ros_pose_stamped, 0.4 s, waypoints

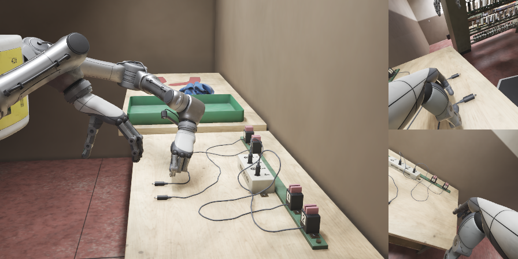R 510 -234 250, 0 0 -100, 100 0 0, 104, tips 9 -10 133, 25 112 135, 7 113 135, -11 113 131. L 574 162 40, -29 -5 -95, -22 97 2, 13, tips 16 -30 122, 18 -72 124, 7 -47 80, -11 -44 71. Base. Camera 832 -1175 599, -13 95 -29, 99 13 0
right_pose: {position: {x: 0.5100, y: -0.2344, z: 0.2496}, orientation: {x: -0.707, y: -0.707, z: 0.001, w: 0.001}}
right_gripper: {position: 0.1037}
right_thumb: {thumb_x: 0.0088, thumb_y: -0.0099, thumb_z: 0.1331}
right_index: {index_x: 0.0249, index_y: 0.1122, index_z: 0.1349}
right_middle: {middle_x: 0.0065, middle_y: 0.1127, middle_z: 0.1354}
right_ring: {ring_x: -0.0114, ring_y: 0.1131, ring_z: 0.1314}
left_pose: {position: {x: 0.5735, y: 0.1616, z: 0.0403}, orientation: {x: 0.112, y: -0.982, z: 0.008, w: 0.150}}
left_gripper: {position: 0.0134}
left_thumb: {thumb_x: 0.0162, thumb_y: -0.0299, thumb_z: 0.1225}
left_index: {index_x: 0.0176, index_y: -0.0720, index_z: 0.1237}
left_middle: {middle_x: 0.0071, middle_y: -0.0469, middle_z: 0.0802}
left_ring: {ring_x: -0.0106, ring_y: -0.0436, ring_z: 0.0710}
base: {forward: 0.0000, left: 0.0000, turn_left: 0.000}

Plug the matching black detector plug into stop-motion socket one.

right_pose: {position: {x: 0.5101, y: -0.2350, z: 0.2494}, orientation: {x: -0.707, y: -0.707, z: 0.000, w: 0.001}}
left_pose: {position: {x: 0.5666, y: 0.1601, z: 0.0291}, orientation: {x: 0.096, y: -0.972, z: 0.022, w: 0.212}}
left_thumb: {thumb_x: 0.0157, thumb_y: -0.0299, thumb_z: 0.1224}
left_index: {index_x: 0.0174, index_y: -0.0719, index_z: 0.1236}
left_middle: {middle_x: 0.0070, middle_y: -0.0471, middle_z: 0.0795}
left_ring: {ring_x: -0.0106, ring_y: -0.0434, ring_z: 0.0706}
base: {forward: 0.0000, left: 0.0001, turn_left: 0.000}
